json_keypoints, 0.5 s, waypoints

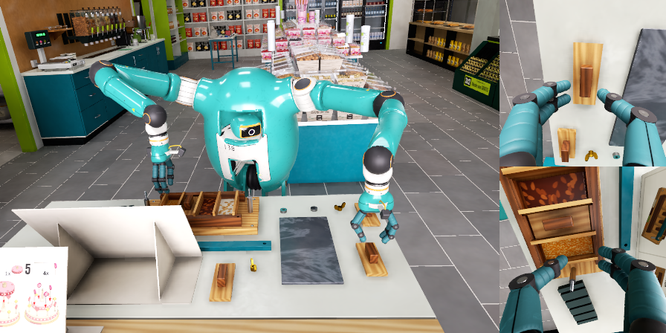R 413 -191 156, 5 4 -100, 100 7 5, 45, tips 0 -31 145, 12 31 147, -12 31 147. L 508 465 81, -2 4 -100, 18 -98 -4, 39, tips 0 30 145, 12 -26 146, -12 -26 146. Base. Camera 1425 349 696, -89 -22 -40, -22 97 -5
{"right": {"points": [407.6, -195.5, 276.2, 380.7, -193.3, 154.8, 445.6, -188.9, 157.9], "thumb": [0.0, -31.4, 145.2], "index": [11.5, 30.8, 146.9], "middle": [-11.5, 30.9, 146.6]}, "left": {"points": [509.6, 460.1, 200.8, 513.0, 435.6, 79.7, 502.6, 493.5, 82.0], "thumb": [0.0, 30.3, 144.6], "index": [11.5, -25.7, 145.9], "middle": [-11.5, -25.7, 145.6]}, "base": [0.0, 0.0, 0.000]}

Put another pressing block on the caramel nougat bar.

{"right": {"points": [429.6, -212.1, 288.3, 406.1, -194.4, 167.4, 462.4, -227.5, 169.3], "thumb": [0.0, -31.3, 145.1], "index": [11.5, 31.0, 146.9], "middle": [-11.5, 30.4, 146.5]}, "left": {"points": [509.6, 460.0, 200.8, 513.6, 432.0, 79.6, 502.0, 496.9, 82.2], "thumb": [0.0, 32.4, 145.6], "index": [11.5, -30.1, 146.8], "middle": [-11.5, -31.4, 146.6]}, "base": [0.2, 0.0, 0.000]}
